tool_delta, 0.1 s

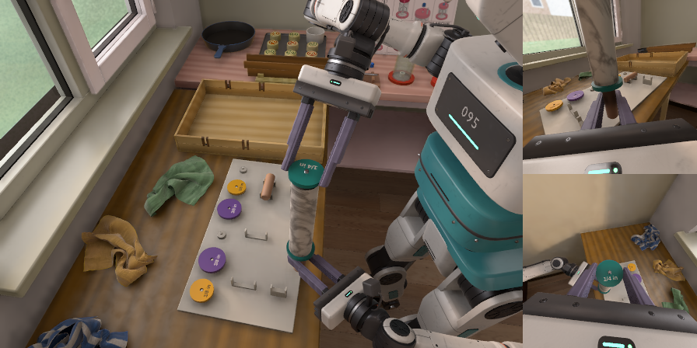R 64 437 416, -35 76 -54, -84 0 54, 61. L 65 721 418, -60 18 78, 80 0 61, 27. Base. Camera 808, -2 73 69, 100 3 0

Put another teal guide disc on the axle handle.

R495499505500500500488 L503500499500501500487 B500500500
